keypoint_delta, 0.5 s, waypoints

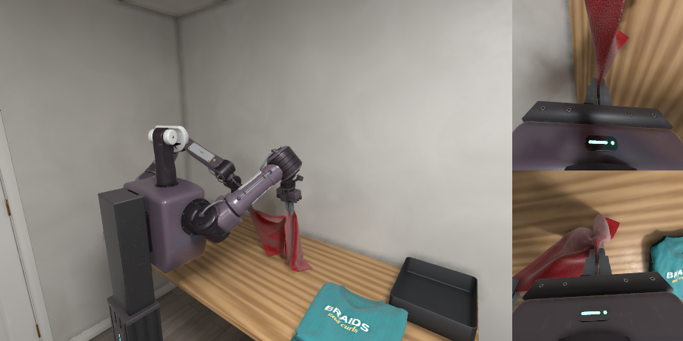R 159 494 1172, 12 99 13, 73 0 -68, 5. L -33 515 1265, 38 82 42, -55 57 -61, 3. Base. Camera 779, 0 24 97, 100 0 0

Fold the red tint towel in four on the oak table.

R456547519495502488489502495 L448537516511495502505499497 B500501500
